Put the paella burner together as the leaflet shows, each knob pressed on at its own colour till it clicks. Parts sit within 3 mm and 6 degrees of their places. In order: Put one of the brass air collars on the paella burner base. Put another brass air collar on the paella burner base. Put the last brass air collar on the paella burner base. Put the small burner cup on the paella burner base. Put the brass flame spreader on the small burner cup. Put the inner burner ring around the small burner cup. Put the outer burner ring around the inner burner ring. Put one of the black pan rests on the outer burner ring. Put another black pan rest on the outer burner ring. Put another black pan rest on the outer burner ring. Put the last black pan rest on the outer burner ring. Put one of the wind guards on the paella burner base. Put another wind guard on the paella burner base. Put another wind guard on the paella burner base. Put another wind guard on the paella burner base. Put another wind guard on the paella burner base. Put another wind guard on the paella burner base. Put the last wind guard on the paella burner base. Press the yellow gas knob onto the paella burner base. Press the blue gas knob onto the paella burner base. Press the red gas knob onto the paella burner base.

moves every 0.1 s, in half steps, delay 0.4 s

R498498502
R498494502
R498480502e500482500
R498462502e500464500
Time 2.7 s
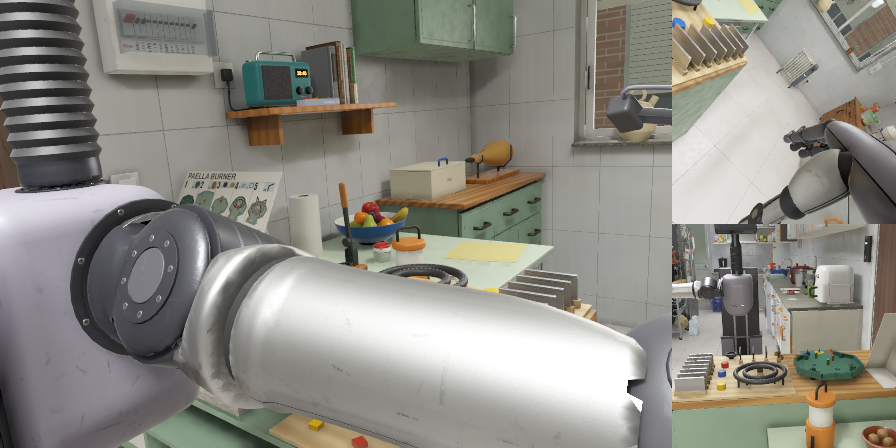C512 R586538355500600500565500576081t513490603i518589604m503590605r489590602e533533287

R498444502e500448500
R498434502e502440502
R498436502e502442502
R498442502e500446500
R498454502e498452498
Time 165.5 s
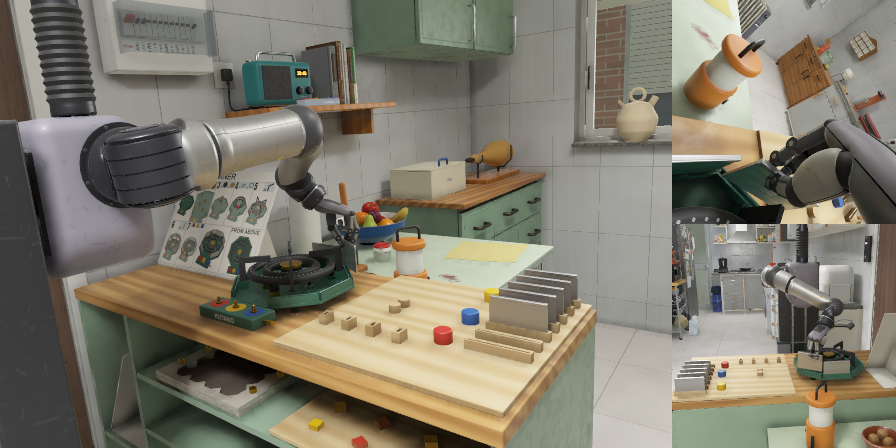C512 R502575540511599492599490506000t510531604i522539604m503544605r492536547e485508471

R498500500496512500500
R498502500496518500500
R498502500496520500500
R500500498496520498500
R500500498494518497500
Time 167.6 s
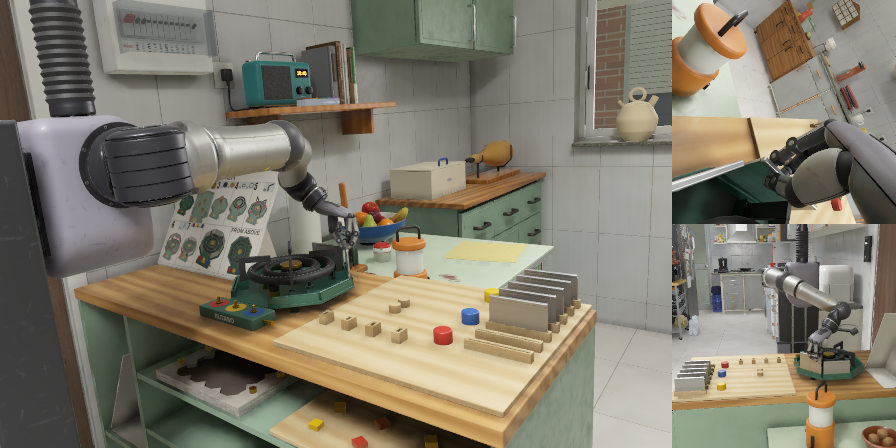C512 R503577540509598484598489485000t511532604i522539604m503544605r492536547e476513478

R500488500
hold
hold
hold
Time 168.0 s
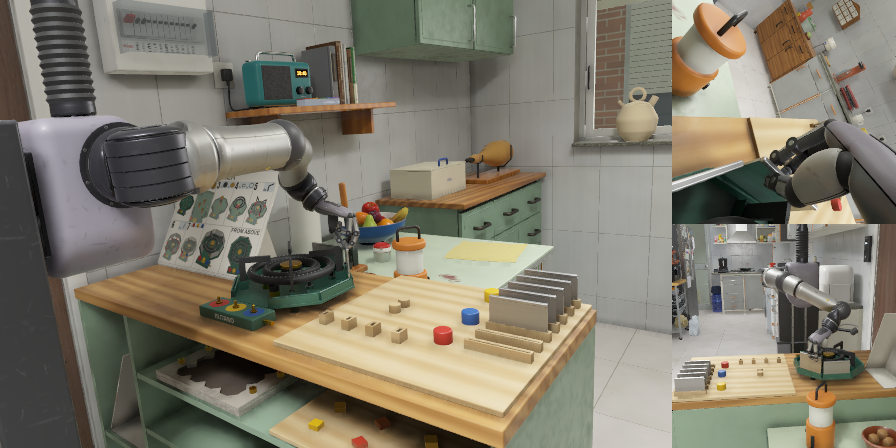C512 R503576540509598484598489485000t511532604i522540604m503544605r492536547e476513478

Rt507520491i494490495
hold
hold
R496498498500498500500
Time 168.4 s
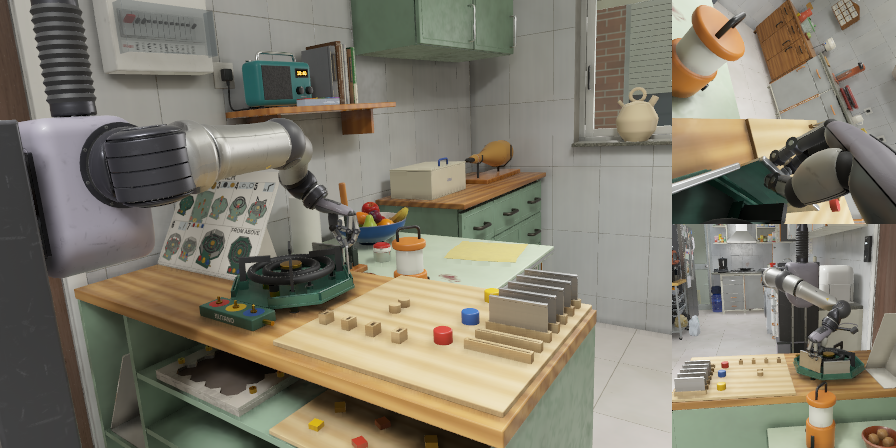C512 R503575540509598484598489485000t511532604i522540604m503544604r492536547e476513478

R496498498498494500500
R496498498498492500500
R494498499498490502500
R496498500498490502500
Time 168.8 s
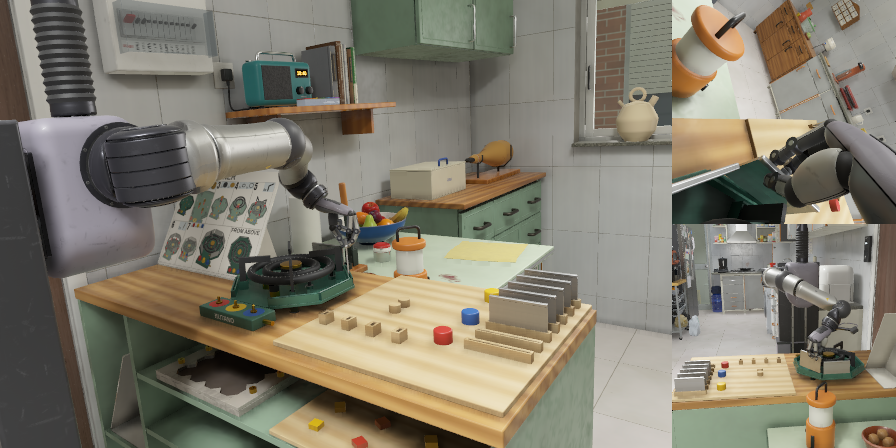C512 R503575540509598484598489485000t512532604i522540605m503544604r492536547e476513478

R496500500
R498502500
R498504500
R498504500
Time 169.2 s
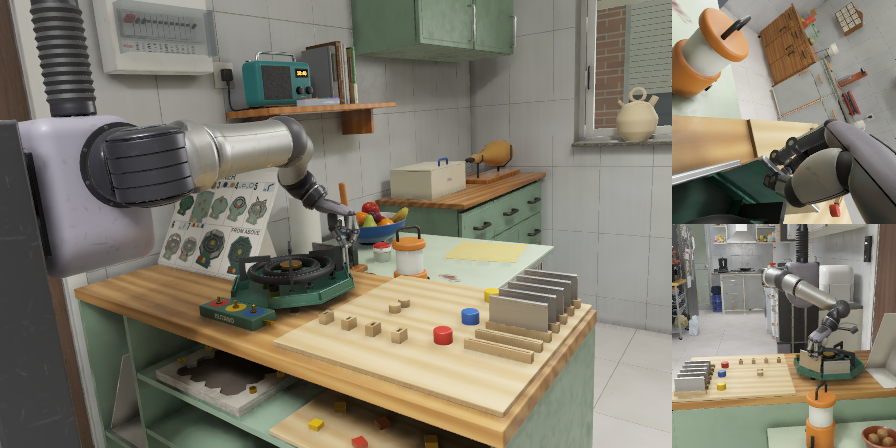C512 R503575540509598483599489490000t512532604i522540605m503544604r492536547e477512477

R498506500
hold
R498504504
R498504502502500500500
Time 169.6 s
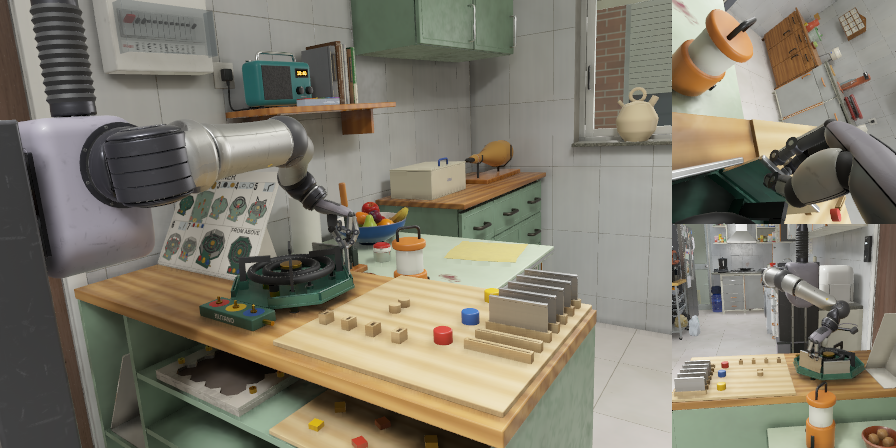C512 R502576540509598483599489492000t512532604i522540605m503544604r492536547e477512477

R496504500506500501500
R499504494510500499500
R499506494510500499500
R499508494508500501500
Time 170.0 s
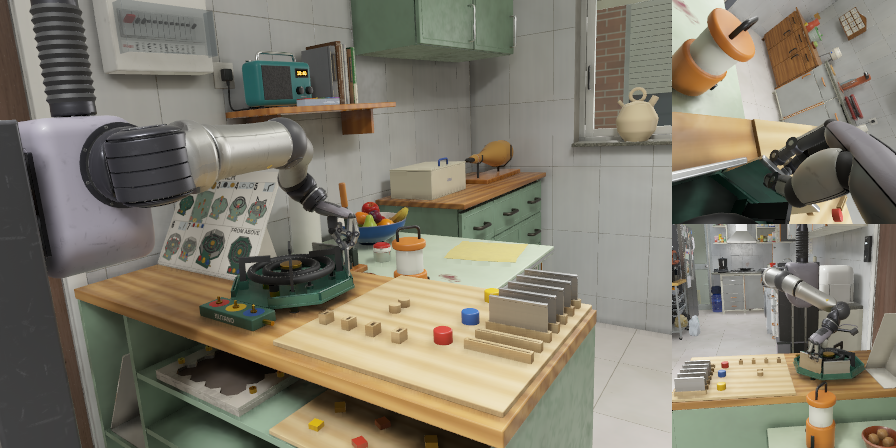C512 R502577541509598483599489492000t512532604i522540605m503544604r492536547e477513477

R496510496506500501500
R498510496
R498510498
R498508498
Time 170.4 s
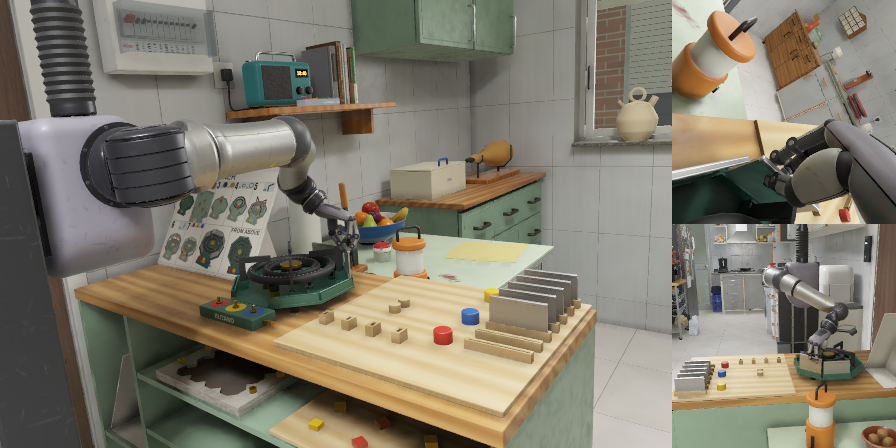C512 R503578540509599488599490492000t512532604i522540605m503544604r492536547e479512476

hold
hold
hold
Rt505516494i495492496m502492496
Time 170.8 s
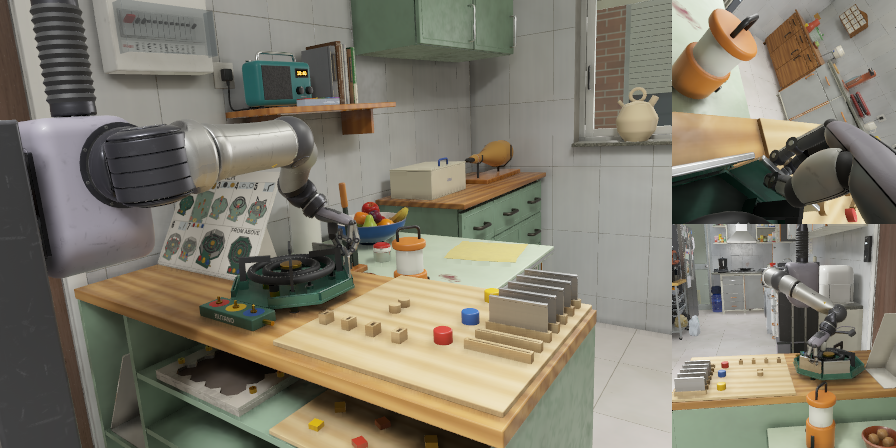C512 R502580540509599490599490492000t512532604i522540605m503544604r492536547e480512475

R498498500t502505499i498498499m501498499
Rt500499500i500501500m499501500
R498496500t500498500i501502500m498502500
R498492500t500497500i501503500m499503500
R500484498t500496500i501504500m499504500
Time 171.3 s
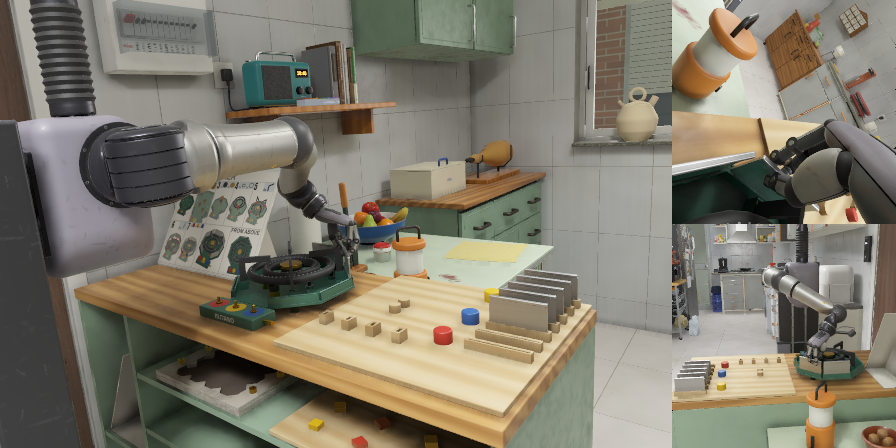C512 R502581540509599490599490492000t512532603i522540605m503544604r492536547e480512475

R502470496t501494500i501510500m500507500r500499504
R507456489502498500500i499510500m501506500e522472482
R519450472502492500500t501498500r500500505e544462462
R535450451502486500500i498504501m502502501r500499505
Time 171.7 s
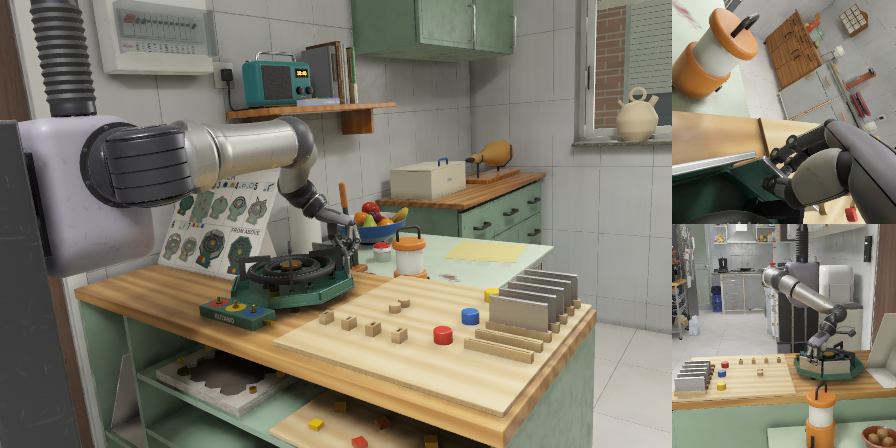C512 R502580540509599490599490492003t512529604i522542605m503546605r492536547e480512475

R553458427502478500500i498502501
R567466410502474500500r500499503
R576478395502470502500i499500500e582456371
R583486385502468502500e578470355
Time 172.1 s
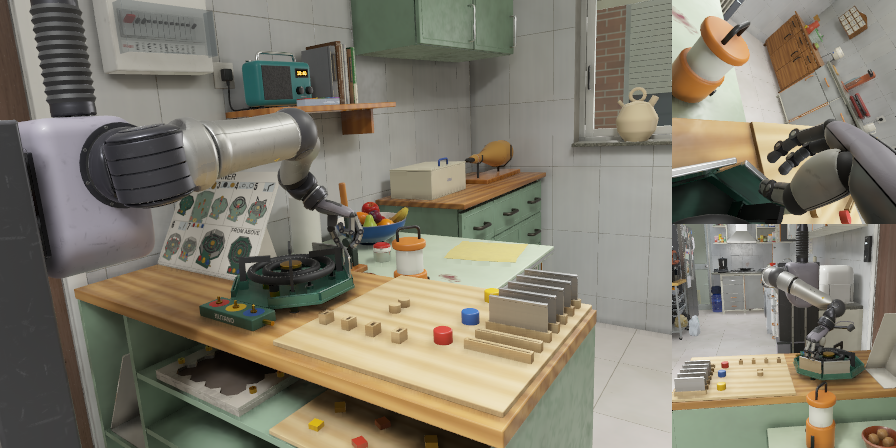C512 R504575539509599490599490493016t513524604i522552605m503553605r492535551e483508472

R588492378502466502500e569484342
R590494376504464500500
R590498376504464500500
R588500378504464502500
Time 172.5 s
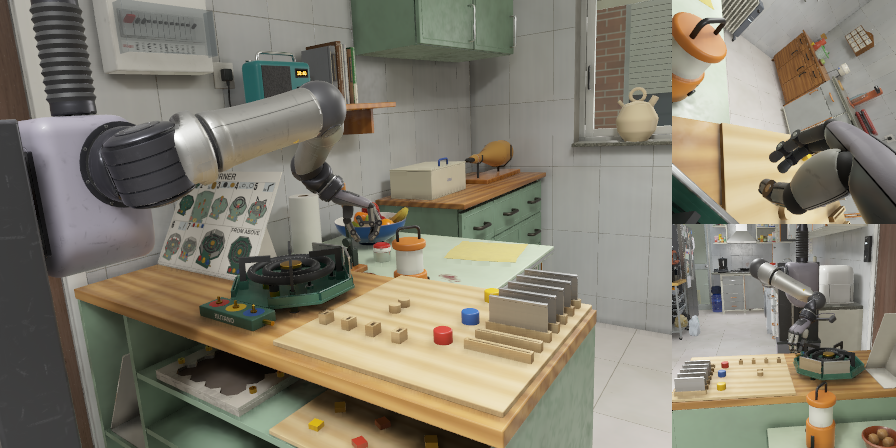C512 R515569525510599493599490507018t513524604i520554606m505554606r492534555e497499456

R585500381502466502500
R581500387502468502500
R574500396502470500500e488538370
R569502406502472500500e482542388
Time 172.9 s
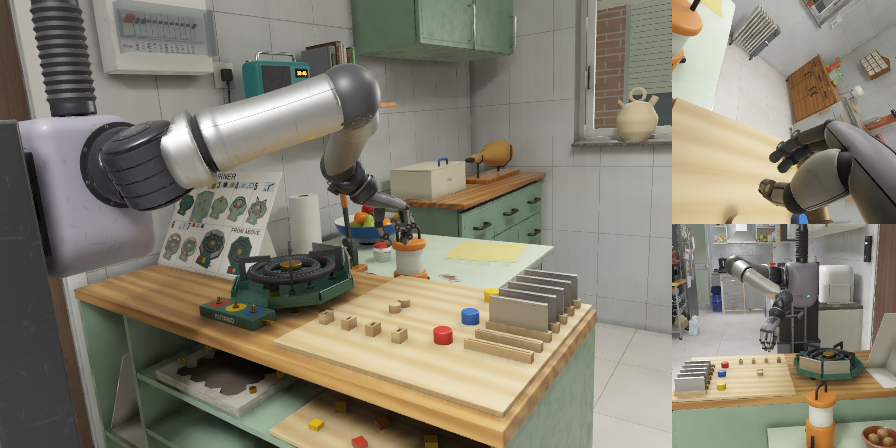C512 R531568505511599497596490527017t513524604i520554605m505554606r492534555e507497429

R562502415502476500500
R557504423502478500500
R553504431502480502500
R550506436502480502500
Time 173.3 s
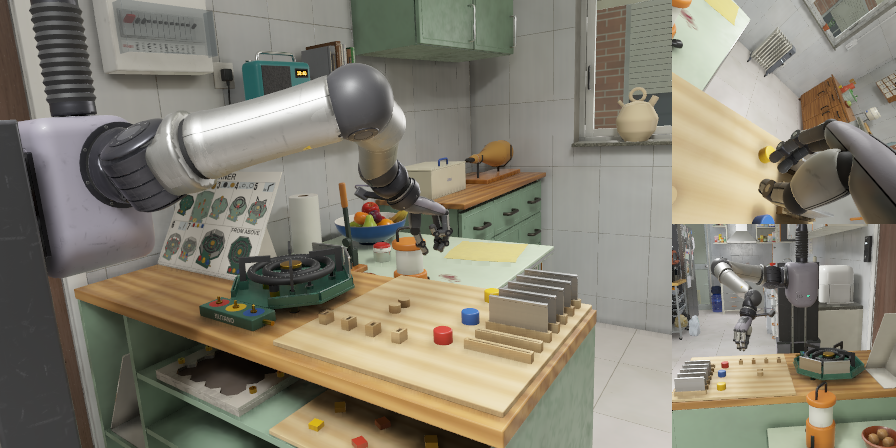C512 R545568486509600501589491545017t513524604i520554605m505554606r492534555e508500404

R546506440502482500500
R543506444500484500500
R539506447500484500500
R537506449500486500500
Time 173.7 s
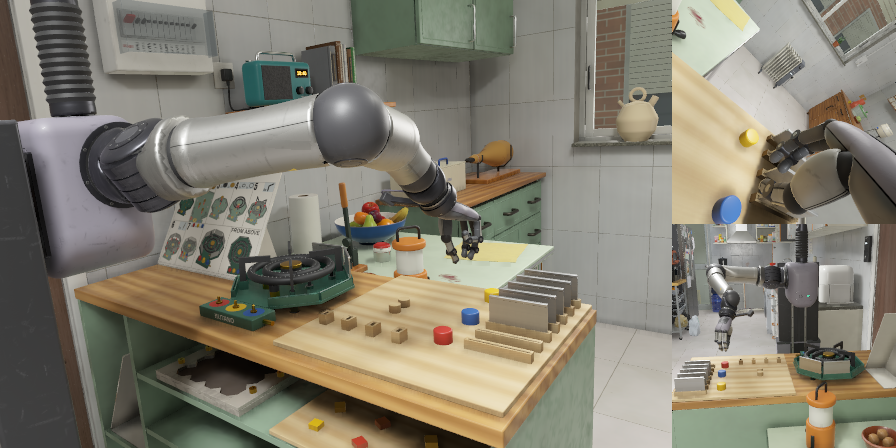C512 R555569472508600503582491557017t513524604i520554605m505554606r492534555e504506390

R537508451502486500500
R534510453502486500500
R532512457500486500500
R532512459500488500500
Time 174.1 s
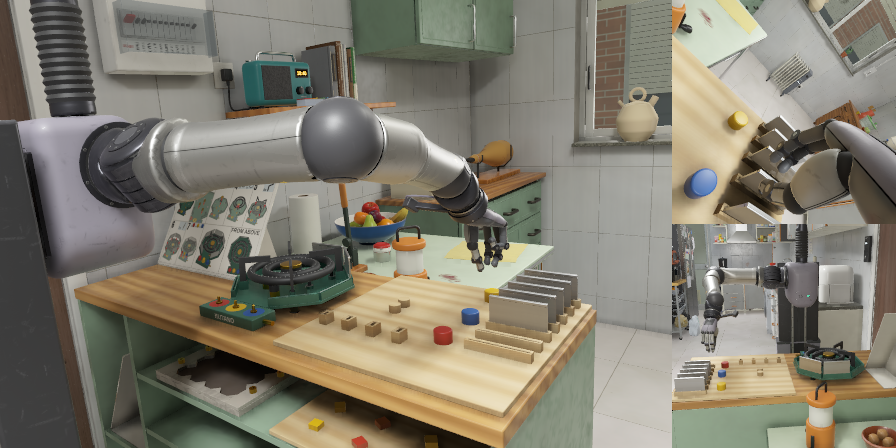C512 R563570462507600505576492565017t513524604i520554605m505554606r492534555e502510385

R530514461500488500500
R525518464500490500500
R519520472500492500500
R514518481500494500500
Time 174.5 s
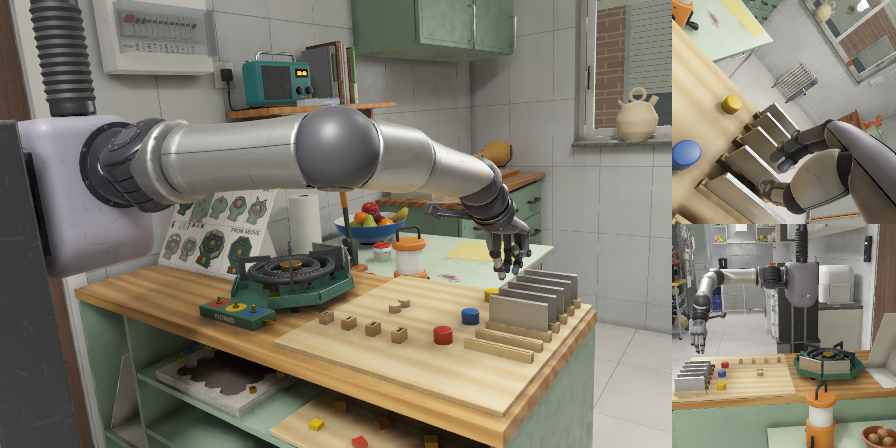C512 R569572454506600506570491571017t513524604i520554605m505554606r492534555e501511383

R507510491
hold
R500500500
hold
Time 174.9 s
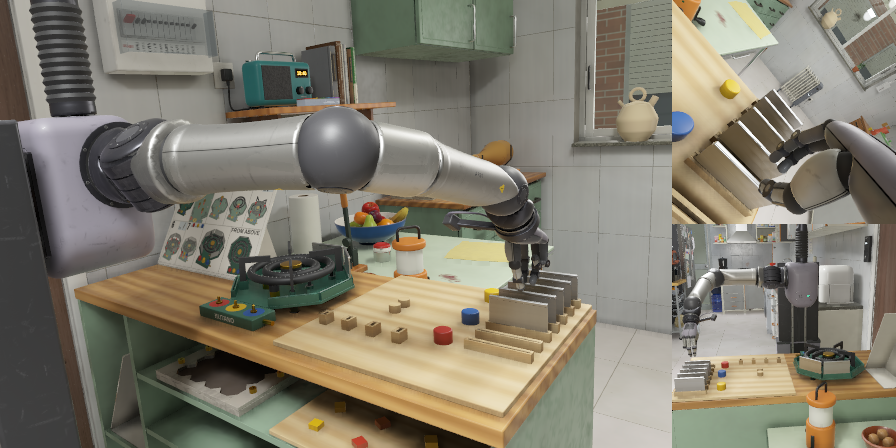C512 R574575448505600507566492575017t513524604i520554605m505554606r492534555e501512383

hold
hold
R496506500
R496514500498498500500
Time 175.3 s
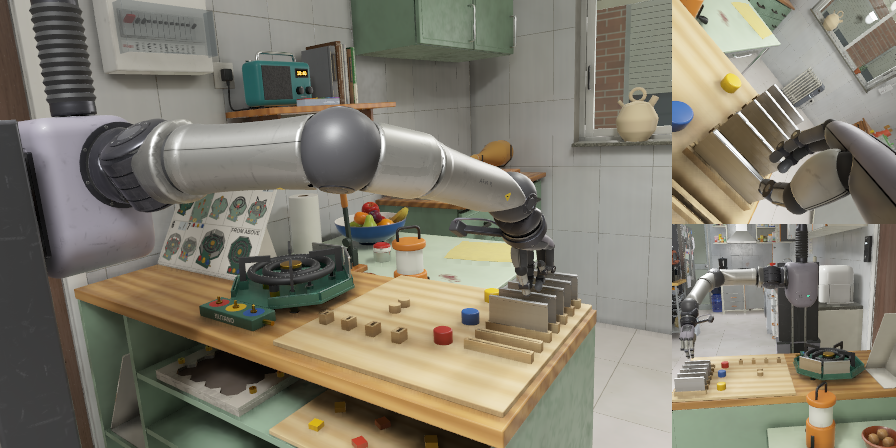C512 R576577447505600507565491576017t513524604i520554605m505554606r492534555e502512384

R496524500
R498530502
R498530502500500498500
R498526502
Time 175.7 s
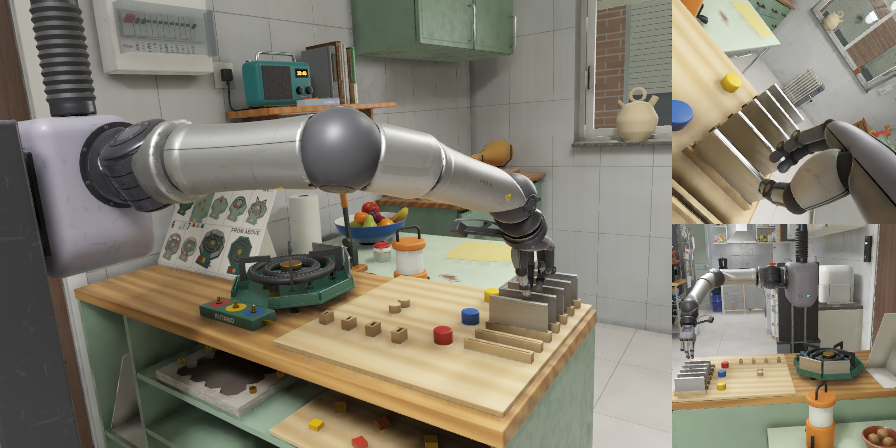C512 R576577447505600507565492576017t513524604i520554605m505554606r492534555e502512384

hold
R498506500
hold
hold
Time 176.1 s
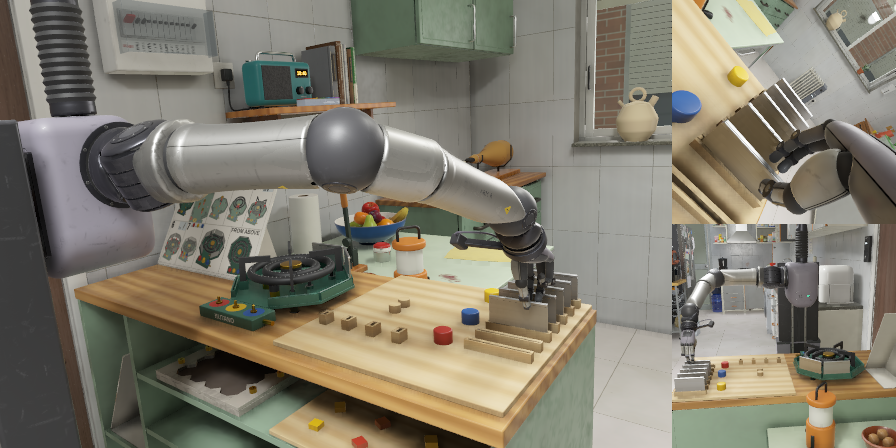C512 R575582447505600506564492576017t513524604i520554605m505554606r492534555e503512386

hold
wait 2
R496498504
hold
hold
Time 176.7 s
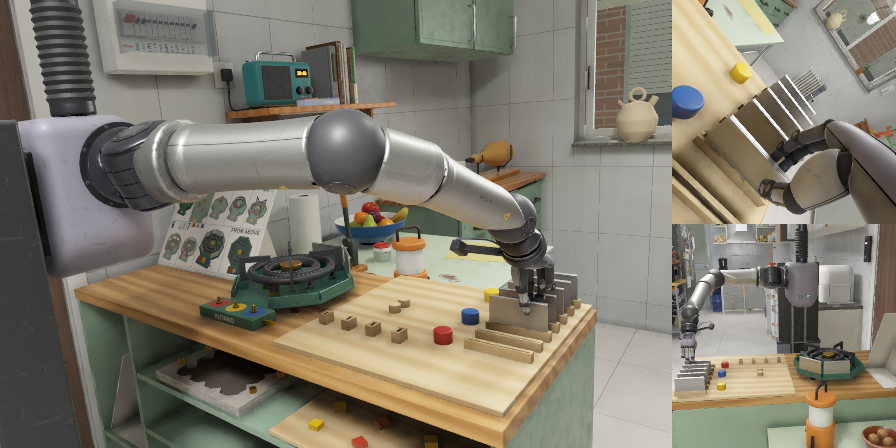C512 R576584447506600506564491576017t513524604i520554605m505554606r492534555e503512387

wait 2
Rt500504501i500494500m501494500
hold
Ri500494499m500494499
Rt500505500i500494500m500494500
Rt500506500i500495500m500494500
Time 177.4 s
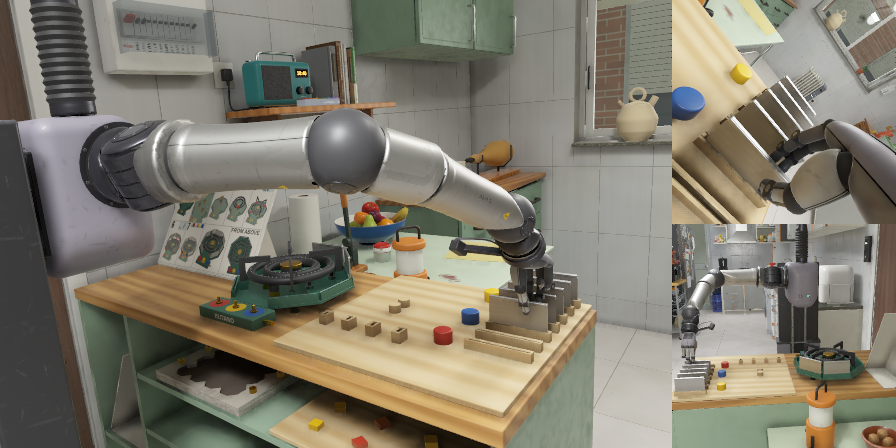C512 R575584447506600506564491576017t513524604i520554605m505554606r492534555e503512387

Rt500506500i500495500m500495500
Rt500506499i500496499m500498499
Rt500508497i499496498m499496497
Rt501515494i498493497m499492496r500500498
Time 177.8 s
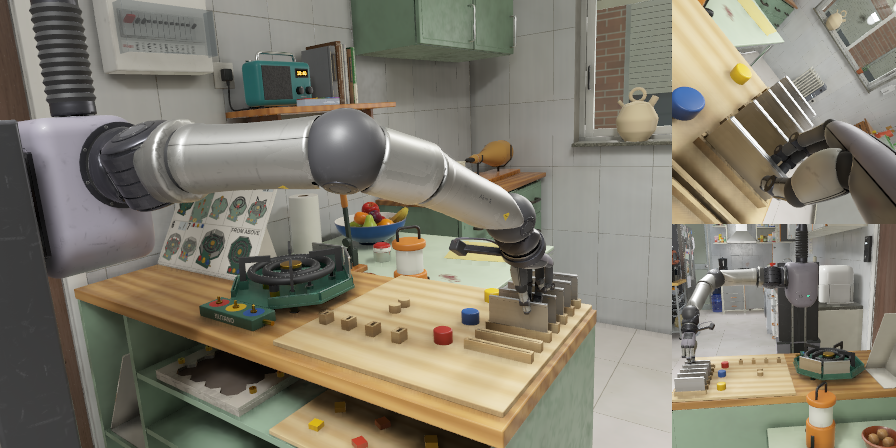C512 R575584447506600506564491576006t513528605i520547605m505547605r492534555e503512387

Rt502520491i497491496m499489494
R498490502r500500497
R498476500i497490496
R496466502t502519492r500500498
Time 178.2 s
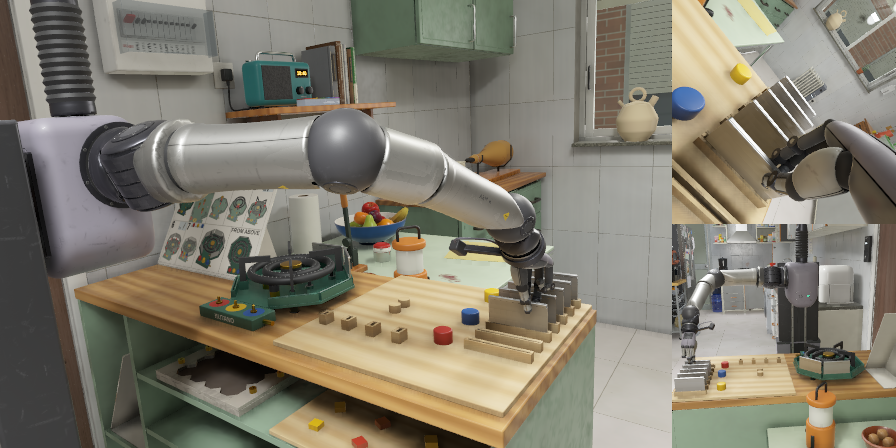C512 R575584447506600506564491576000t513532605i521544606m505544606r492534555e503512387

R494462501r500500498
R490464503
R487466505500498500500i498491496r500500498
R483470508500496502500
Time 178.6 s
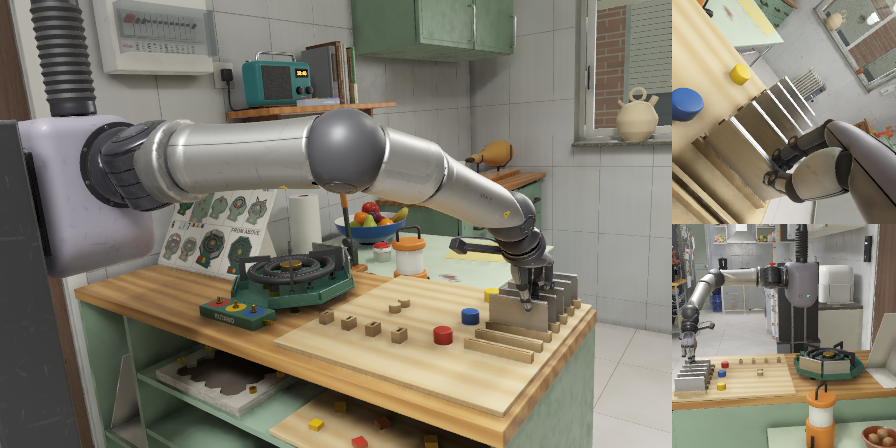C512 R575583447506600506564491576000t513533604i520543605m507543605r492534553e503512386

R479472512500494500500r500500498
R472474516500494500500
R464476519502492500500
R454476524502490502500r500501499
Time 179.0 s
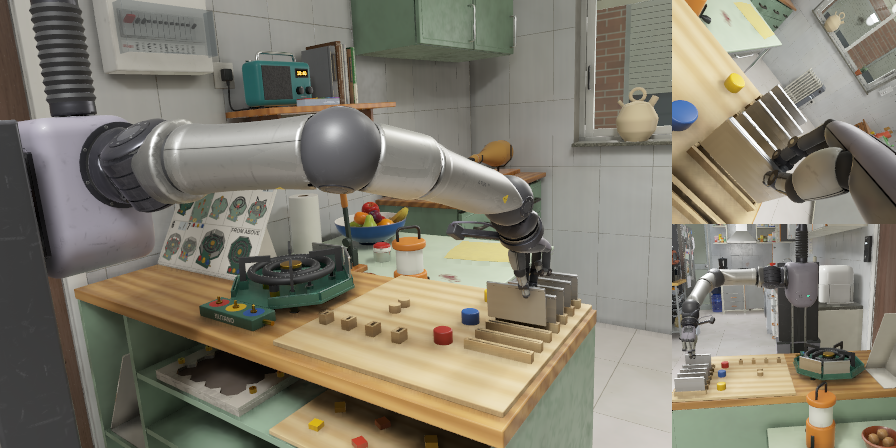C512 R574577447506600506564491577000t513533604i519543605m507543605r492534551e502512384

R441476531502488502500
R430474538502484502500
R420474543502482502500m497490494r499501499
R411476546502480502500
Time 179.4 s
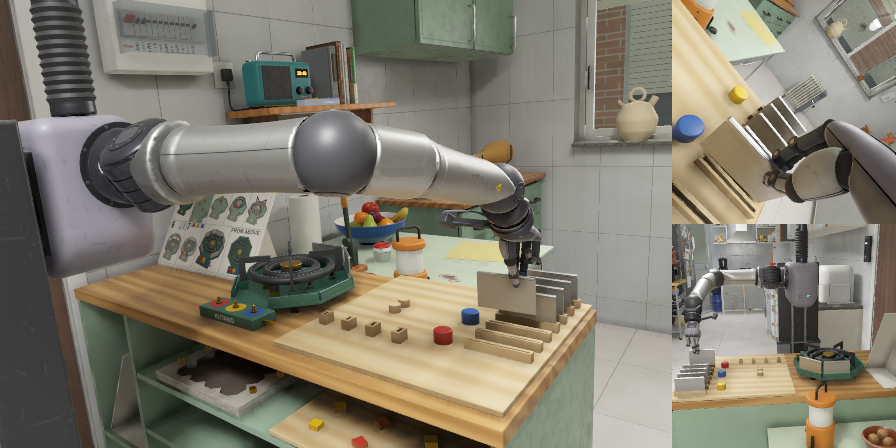C512 R571573449505600507561491579000t513533604i520543605m507543605r492534549e500513381

R405478551502478502500
R399482553502478504500
R394486557502476504500
R388490560504474504500
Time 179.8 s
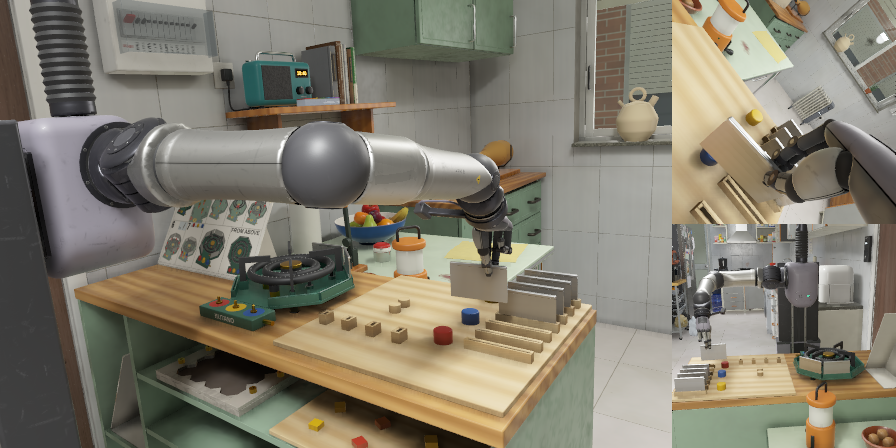C512 R560569455504600508554491584000t513533604i520543605m507543605r492535548e497515377

R382492563504472504500
R373494567502472504500
R367498570502470504500
R363502574502470504500
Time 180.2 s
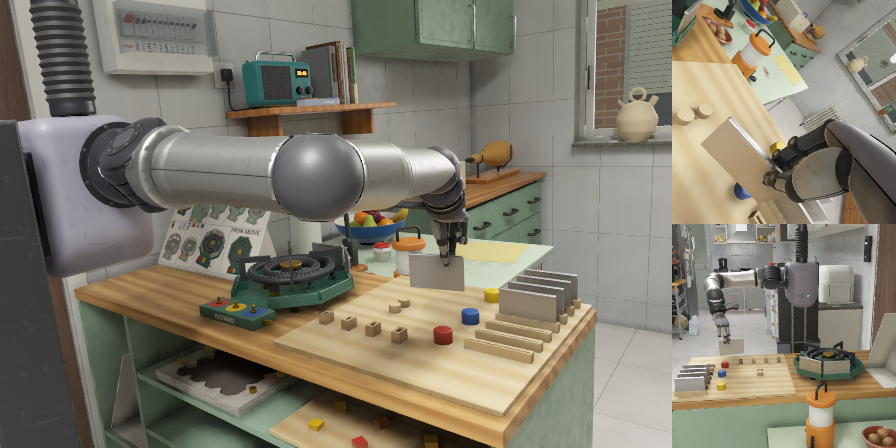C512 R543566464501600509543491590000t513533604i520543605m507543605r491536547e496517375

R360504575503468506500
R358506575501468506500
R358510575501468506500e539452582
R363516574501468506500t503520491i498492496
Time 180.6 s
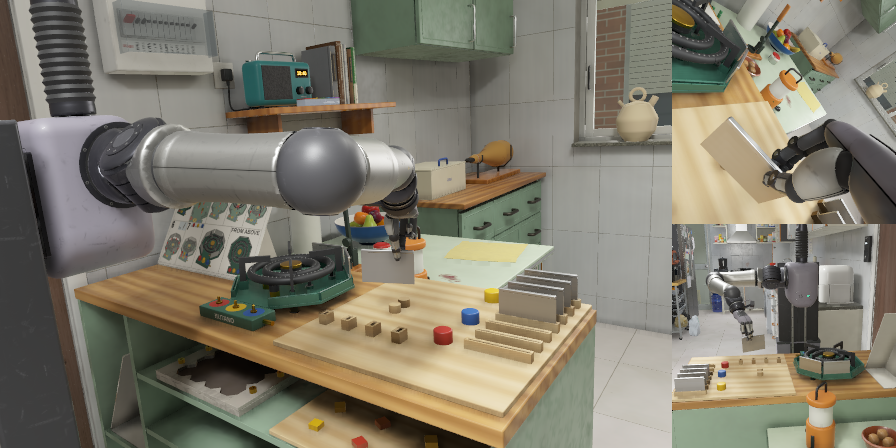C512 R523565474498599510529491595000t513533604i520543605m507543605r491536547e497516377

R369522570501470506500
R392528556502476504500
R426534537502484502500
R460530518
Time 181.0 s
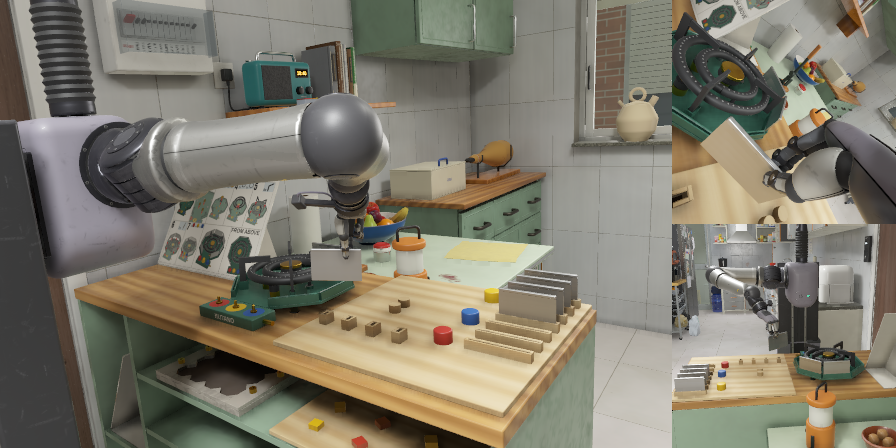C512 R499567487493599510511491599000t513533604i520543605m507543605r491536547e503507387

R483518506502496502500
hold
hold
hold
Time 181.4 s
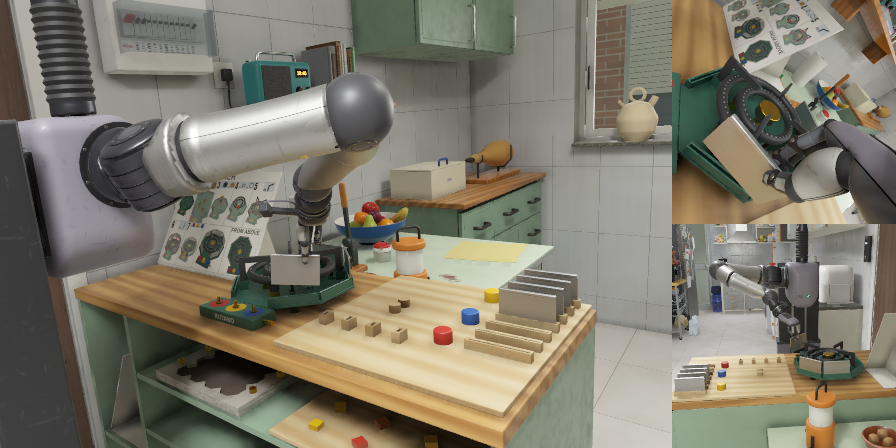C512 R481571497489599509496491599000t514533604i520544605m507543605r491536547e508502403

hold
R498498502
R498500504500498498500
R497502508498492498500
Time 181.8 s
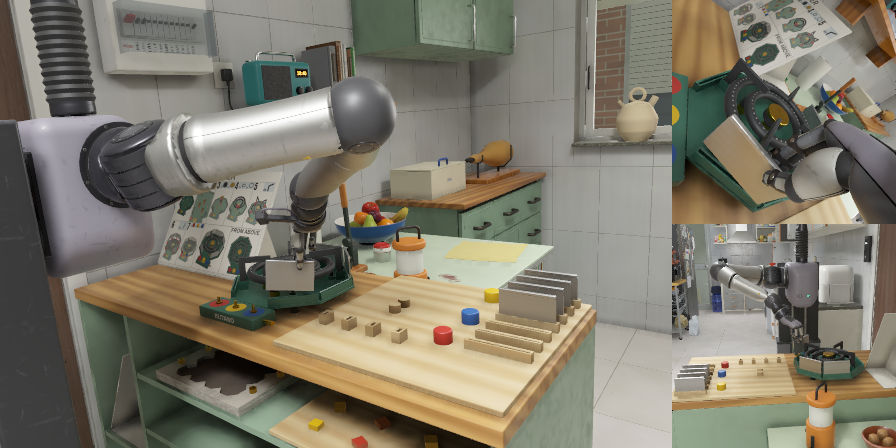C512 R479574497488599510495490599000t514533604i520544605m507543605r491536547e508503405

R497506510498488496500
R499508512498484496500
R499508512498486496500
R499506508498490498500
R500506504
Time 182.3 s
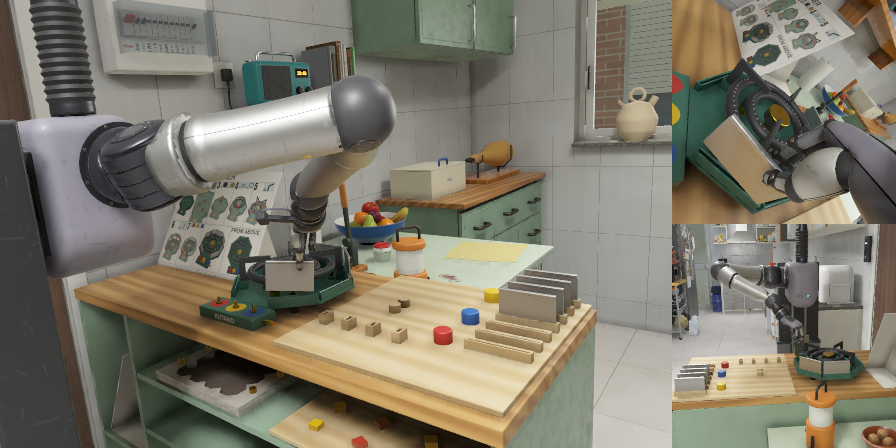C512 R479574498489599509492490599000t514533604i520544605m507543605r491536547e508503406

hold
R498504500
R498506500
R498506502
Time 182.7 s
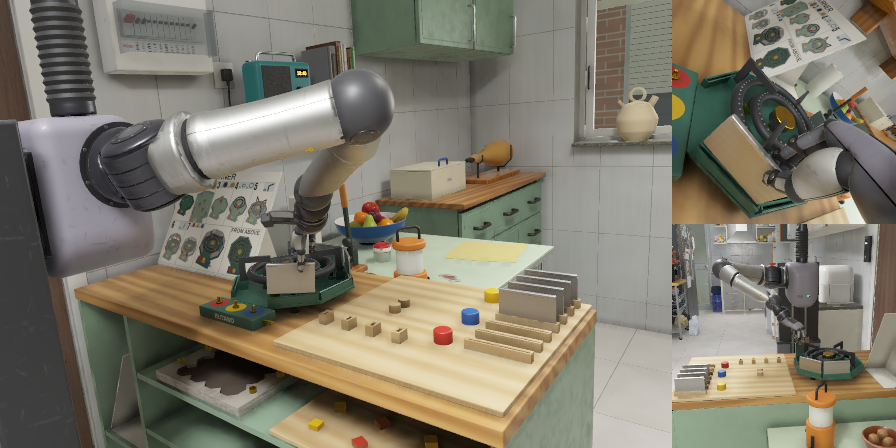C512 R479576500490599507485491598000t514533604i520544605m507543605r491536547e509501410

R502506502
R502504502500500498500
R500504500501500494500
R496506500501500490500
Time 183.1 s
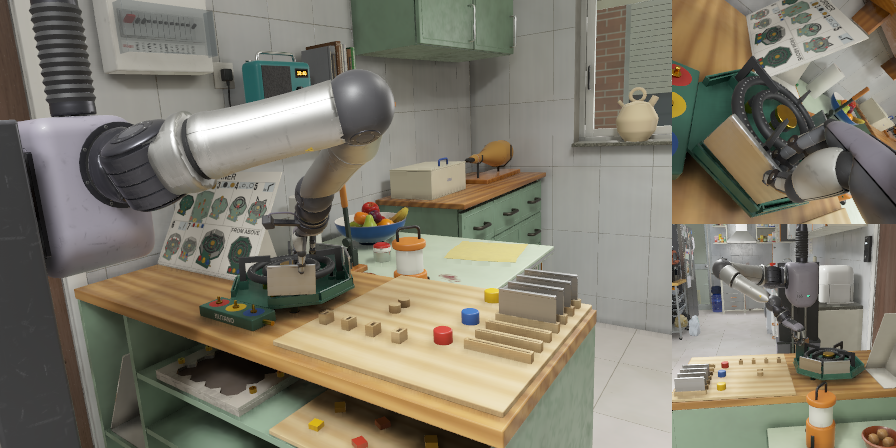C512 R479577499490599507484491598000t514533604i520544605m507543605r491536547e509501411

R492506499501500490500t501519491i498492497m497489494
R492508501501500492500
R494510501501500494500
R496510502m499491495
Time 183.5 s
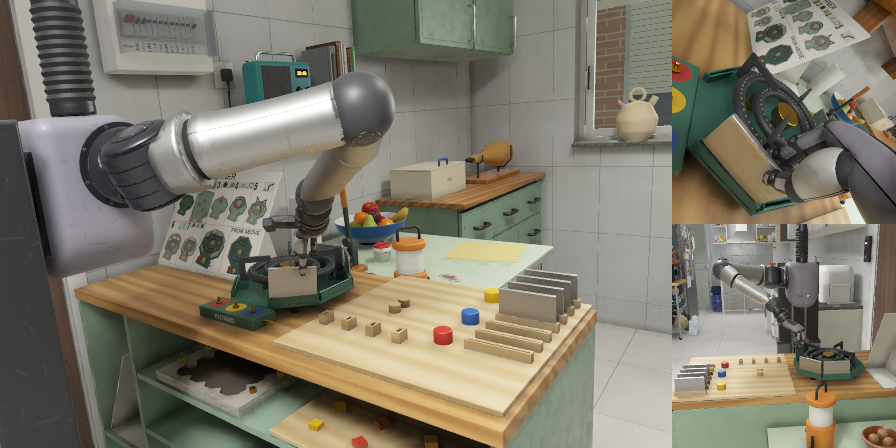C512 R479578500492599507484492598000t514533604i520544605m507543605r491536547e509501411

R496512500
R498510500500500498500
hold
hold
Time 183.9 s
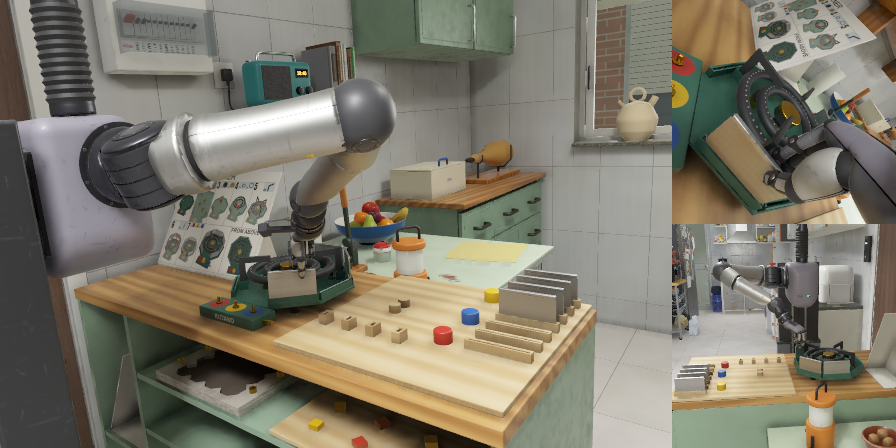C512 R479579500496600508484492598000t513533604i520544605m505543605r491536547e509503412

Rt501519492m498490495
hold
hold
Rt501513495i498495498m498492496
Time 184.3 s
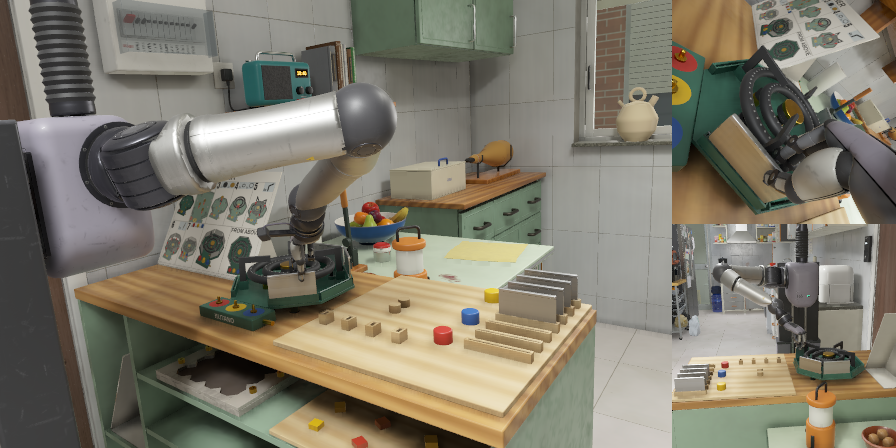C512 R478581500497600508484492598000t514533604i521544605m506543605r491536547e509505412

Rt500503499i500499500m499498499
R498498500t500499500i500501500m500501500
R498496500t500498500i500503500m500503500
R498492502t500497500i500504500m500504500
R498486502t500495500i500506500m500507500r500500501
R500476500t499493500i500508500m499509500r500499504
R509466495500502500500t499495500i500506500r501498505
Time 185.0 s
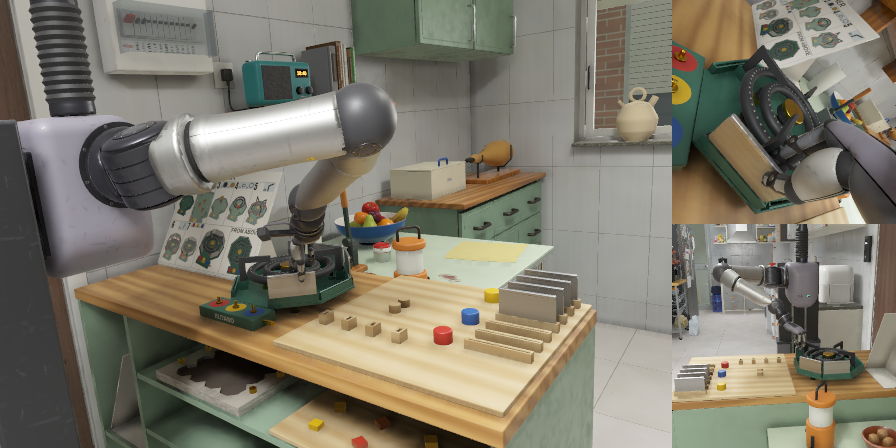C512 R479580499497600508484492598001t514531604i521545606m507544605r491536547e509505412

R538458483500510500500t499498500m499504500r501498506
R571456468500518500500m499501500
R603460455500524498500i499500500r500500503
R622466445500530498500e477526403
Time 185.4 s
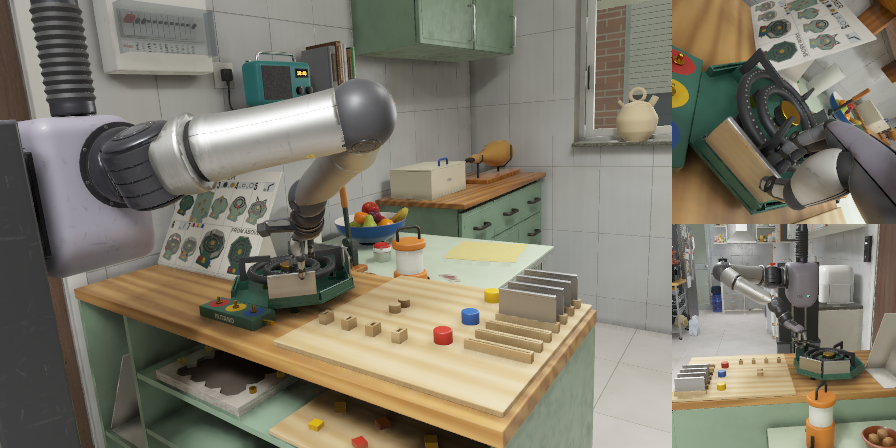C512 R479578500497600508484492598014t513526604i520552605m507552605r491535549e509503412

R630476440500532498500e474540407
R634482438500534500500
R636488438500534500500
R636490438500534500500
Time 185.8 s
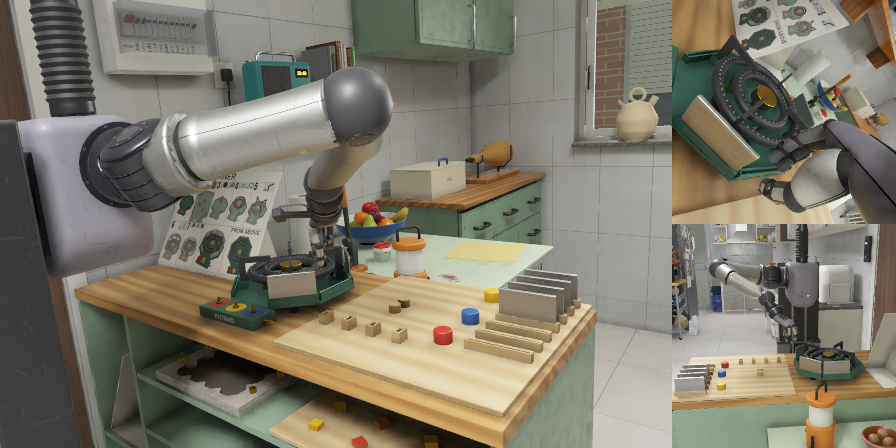C512 R492571494498600508494492599017t513525604i520554606m506554605r492534555e507501402

R636494438500534498500
R638496438498534498500
R638500438498534498500
R638502438498534498500
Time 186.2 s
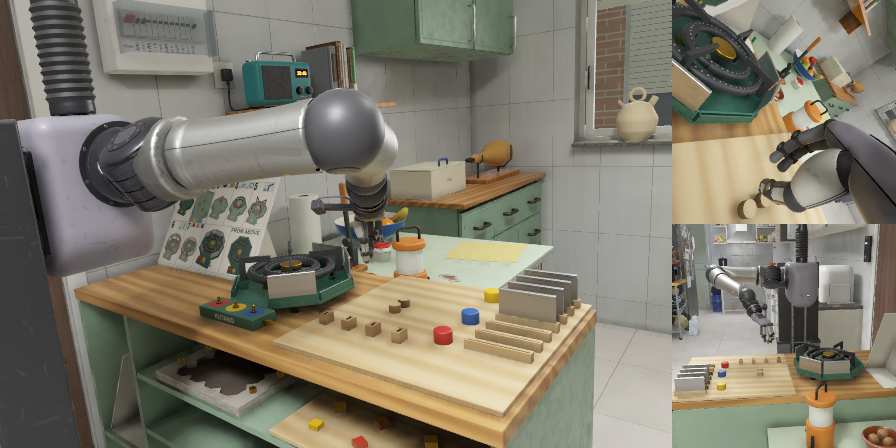C512 R515568484500600509514491599017t513525604i520554606m506554605r492534555e503507387

R638506438500534498500
R636508438500534498500
R636512440500534498500
R634516442498532498500
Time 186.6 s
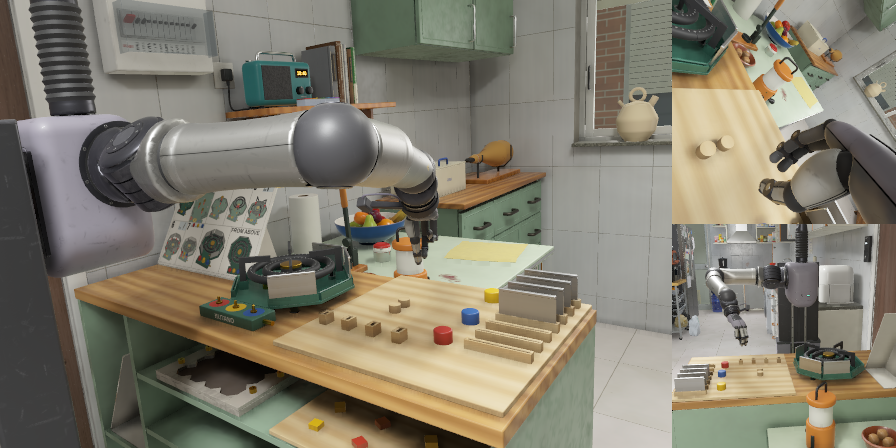C512 R538568474502600508533491594017t513525604i520554606m506554605r492534555e501511382

R626522445498530498500
R611526452498528498500
R584530464500522498500
R554528477500514498500
